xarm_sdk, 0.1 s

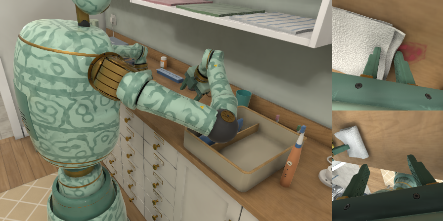R 439 -145 139, -1 53 -85, 3 -85 -53, 70. L 427 170 21, 1 -26 -97, -3 97 -26, 26. Base. Camera -200 -855 600, 52 70 -49, 81 -58 3
right.set_servo_cartesian([438.6, -144.7, 138.5, -147.9, -0.1, 1.7])
right.set_gripper_position(542)
left.set_servo_cartesian([426.7, 170.3, 20.9, -165.0, 0.1, -178.2])
left.set_gripper_position(205)
base.move(0.0, 0.0, 0.0)

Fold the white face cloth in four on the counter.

right.set_servo_cartesian([438.8, -144.5, 138.5, -147.9, -0.1, 1.7])
left.set_servo_cartesian([427.0, 168.3, 20.9, -165.4, 0.3, -178.2])
left.set_gripper_position(160)
